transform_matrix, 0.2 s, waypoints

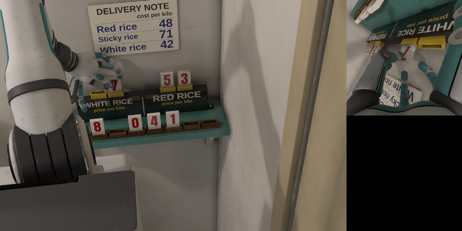R 685 -42 153, 38 -59 -71, 93 25 28, 52, tips 0 -16 146, 111 -36 130, 25 35 147, -25 35 147, -37 -12 146. Camera -471 -157 898, 79 -5 -62, -10 -99 -5
matrix: -0.007 0.927 0.376 0.685 0.768 0.245 -0.592 -0.042 -0.641 0.284 -0.713 0.153; gripper: 0.052; thumb: 0.000 -0.016 0.146; index: 0.111 -0.036 0.130; middle: 0.025 0.035 0.147; ring: -0.025 0.035 0.147; little: -0.037 -0.012 0.146

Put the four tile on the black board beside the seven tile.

matrix: -0.006 0.927 0.374 0.673 0.768 0.244 -0.593 -0.030 -0.641 0.284 -0.713 0.175; gripper: 0.051; ring: -0.025 0.034 0.147
